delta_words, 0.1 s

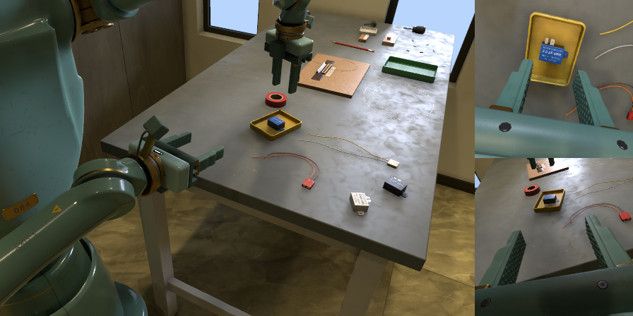R -53 388 554, 58 17 80, 81 0 -58, 66. L 128 400 846, 1 100 2, 63 0 -78, 45. Camera 1322, 2 60 80, 100 -3 0

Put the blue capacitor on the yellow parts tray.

R right 0 tipaway 0 L up 16 tipaway 0
